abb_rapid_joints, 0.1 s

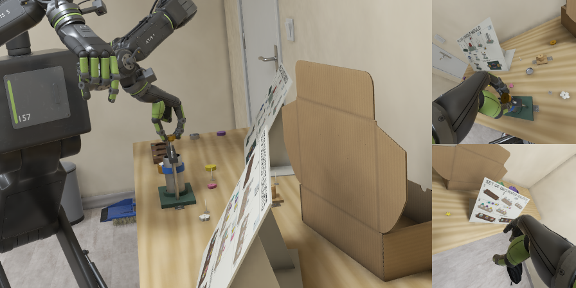R joints 108 18 -75 73 73 -91 39, 583 -60 351, -1 -10 -99, 97 22 -3, 39, tips 15 10 125, 15 83 125, 6 44 74, -10 41 66, -22 39 59. L joints 125 27 -122 113 103 -102 163, 409 203 184, 2 1 -100, 0 -100 -1, 20, tips 15 -30 124, 24 -63 125, 7 -65 125, -10 -43 56, -22 -42 51. Torso joints 391. Base. Camera 1622 -568 525, -77 58 -25, 62 78 -10
T_ROB_R: MoveAbsJ [107.9,17.6,-75.3,72.7,72.8,-91.2,38.5], vmax, fine, tool0;
T_ROB_R: g_MoveTo 38.8;
T_ROB_R: Set_thumb [15.0,9.7,124.7];
T_ROB_R: Set_index [14.9,83.3,125.4];
T_ROB_R: Set_middle [6.2,43.8,74.1];
T_ROB_R: Set_ring [-9.8,40.6,65.9];
T_ROB_R: Set_little [-21.7,39.4,59.4];
T_ROB_L: MoveAbsJ [124.9,27.4,-122.1,112.8,102.6,-102.2,163.3], vmax, fine, tool0;
T_ROB_L: g_MoveTo 19.6;
T_ROB_L: Set_thumb [15.1,-29.5,124.0];
T_ROB_L: Set_index [23.6,-63.0,125.4];
T_ROB_L: Set_middle [6.6,-65.1,125.0];
T_ROB_L: Set_ring [-10.5,-43.0,55.8];
T_ROB_L: Set_little [-21.9,-41.9,50.7];
Set_torso [391.4];
Set_base [0.0,0.0,0.0];

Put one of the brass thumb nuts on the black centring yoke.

T_ROB_R: MoveAbsJ [108.1,17.5,-75.2,72.4,72.9,-91.3,38.4], vmax, fine, tool0;
T_ROB_R: g_MoveTo 39.0;
T_ROB_R: Set_thumb [14.8,9.6,124.8];
T_ROB_R: Set_index [15.0,83.8,125.4];
T_ROB_R: Set_middle [6.3,43.9,74.2];
T_ROB_R: Set_ring [-9.8,40.5,65.7];
T_ROB_R: Set_little [-21.3,39.4,58.8];
T_ROB_L: MoveAbsJ [125.2,26.8,-122.0,112.5,103.8,-101.9,163.4], vmax, fine, tool0;
T_ROB_L: g_MoveTo 4.7;
T_ROB_L: Set_thumb [16.0,-40.3,120.6];
T_ROB_L: Set_index [22.6,-56.9,123.7];
T_ROB_L: Set_middle [6.4,-59.7,123.1];
T_ROB_L: Set_ring [-10.7,-43.3,55.6];
T_ROB_L: Set_little [-21.4,-41.9,50.7];
Set_torso [389.4];
Set_base [0.1,0.2,0.0];
